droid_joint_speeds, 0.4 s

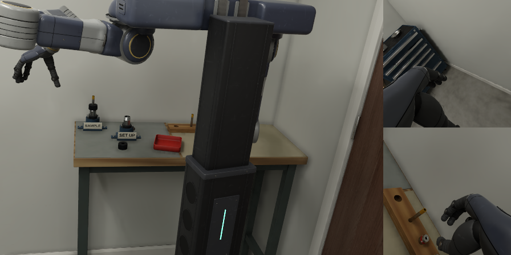R joints 33 11 -8 91 34 -56 -51, 543 -329 118, 33 -8 -94, 91 28 30, 29, tips 14 25 124, 24 69 125, 6 69 125, -10 40 65, -21 39 59. L joints 103 99 -89 130 61 -71 87, 360 400 314, 11 -9 -99, -65 -76 0, 96, tips 15 12 123, 21 -106 124, 4 -106 125, -13 -107 122, -28 -104 102. Torso joints 699. Base. Camera -956 568 704, 81 -45 -37, -44 -89 11

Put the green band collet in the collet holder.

[0.27, 0.62, 0.03, -0.61, -0.19, -0.51, 0.28, 0.70, 0.000, 0.000, 0.000, 0.000, 0.000, 0.000, 0.000, 0.000, 0.000, 0.000, 0.000, 0.000, 0.000, 0.000, 0.000, 0.00, 0.00, 0.00, 0.00, 0.00, 0.00, 0.00, 0.00, 0.000, 0.000, 0.000, 0.000, 0.000, 0.000, 0.000, 0.000, 0.000, 0.000, 0.000, 0.000, 0.000, 0.000, 0.000, 0.001, 0.000, 0.000, 0.000]
